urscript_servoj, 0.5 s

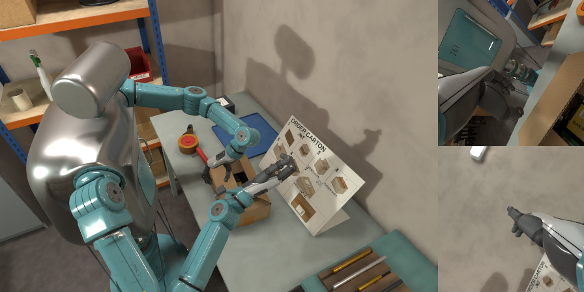R joints 31 54 -37 124 124 27 29, 514 -174 1249, 38 82 43, 88 -47 11, 0, tips 64 96 79, 23 80 105, 4 84 111. L joints 82 1 -84 66 111 -103 -125, 386 -25 981, -3 -17 -99, 99 -17 0, 43, tips 15 -18 124, 21 -76 125, 4 -77 125. Torso joints 353. Base. Camera 266 -673 1795, 14 70 -70, 98 -21 -2
servoj([0.5470, 0.9383, -0.6414, 2.1724, 2.1571, 0.4683, 0.5049]) # right
rq_move(255) # right
set_thumb([0.064, 0.096, 0.079]) # right
set_index([0.023, 0.080, 0.105]) # right
set_middle([0.004, 0.084, 0.111]) # right
servoj([1.4294, 0.0099, -1.4706, 1.1438, 1.9443, -1.8009, -2.1730]) # left
rq_move(140) # left
set_thumb([0.015, -0.018, 0.124]) # left
set_index([0.021, -0.076, 0.125]) # left
set_middle([0.004, -0.077, 0.125]) # left
set_torso([0.353])
set_base([0.000, 0.000, 0.0000])

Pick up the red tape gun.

servoj([0.5495, 0.9364, -0.6452, 2.1739, 2.1600, 0.4716, 0.4993]) # right
servoj([1.4296, 0.0124, -1.4699, 1.1487, 1.9444, -1.8011, -2.1706]) # left
rq_move(139) # left
set_thumb([0.015, -0.019, 0.124]) # left
set_index([0.021, -0.075, 0.125]) # left
set_base([0.019, 0.048, 0.2589])
